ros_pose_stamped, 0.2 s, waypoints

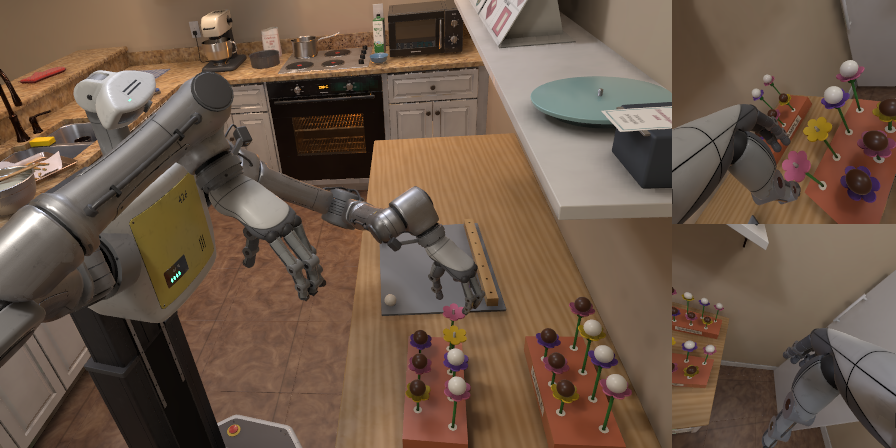R 464 -199 1348, 0 0 -100, 95 -32 0, 104, tips 9 -10 133, 25 112 135, 7 113 135, -11 113 131. L 672 165 1006, 0 0 -100, -93 37 0, 54, tips 13 -15 134, 26 -85 135, 6 -85 136, -11 -45 64. Base. Camera 754 -713 1776, -31 79 -53, 95 30 -11
right_pose: {position: {x: 0.4645, y: -0.1990, z: 1.3478}, orientation: {x: 0.813, y: 0.582, z: 0.000, w: 0.001}}
right_gripper: {position: 0.1037}
right_thumb: {thumb_x: 0.0088, thumb_y: -0.0100, thumb_z: 0.1331}
right_index: {index_x: 0.0249, index_y: 0.1123, index_z: 0.1349}
right_middle: {middle_x: 0.0065, middle_y: 0.1127, middle_z: 0.1353}
right_ring: {ring_x: -0.0114, ring_y: 0.1131, ring_z: 0.1313}
left_pose: {position: {x: 0.6717, y: 0.1647, z: 1.0059}, orientation: {x: -0.563, y: 0.826, z: 0.000, w: 0.002}}
left_gripper: {position: 0.0539}
left_thumb: {thumb_x: 0.0127, thumb_y: -0.0149, thumb_z: 0.1341}
left_index: {index_x: 0.0262, index_y: -0.0852, index_z: 0.1355}
left_middle: {middle_x: 0.0064, middle_y: -0.0847, middle_z: 0.1357}
left_ring: {ring_x: -0.0111, ring_y: -0.0455, ring_z: 0.0637}
base: {forward: 0.0000, left: 0.0000, turn_left: 0.000}

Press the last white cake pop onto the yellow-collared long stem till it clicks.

right_pose: {position: {x: 0.4643, y: -0.1994, z: 1.3478}, orientation: {x: 0.813, y: 0.582, z: 0.001, w: 0.001}}
right_thumb: {thumb_x: 0.0088, thumb_y: -0.0099, thumb_z: 0.1331}
right_index: {index_x: 0.0249, index_y: 0.1122, index_z: 0.1349}
left_pose: {position: {x: 0.6603, y: 0.1750, z: 1.0276}, orientation: {x: -0.577, y: 0.816, z: 0.000, w: 0.002}}
left_gripper: {position: 0.0585}
left_thumb: {thumb_x: 0.0121, thumb_y: -0.0131, thumb_z: 0.1340}
left_index: {index_x: 0.0262, index_y: -0.0873, index_z: 0.1353}
left_middle: {middle_x: 0.0063, middle_y: -0.0877, middle_z: 0.1356}
left_ring: {ring_x: -0.0111, ring_y: -0.0444, ring_z: 0.0690}
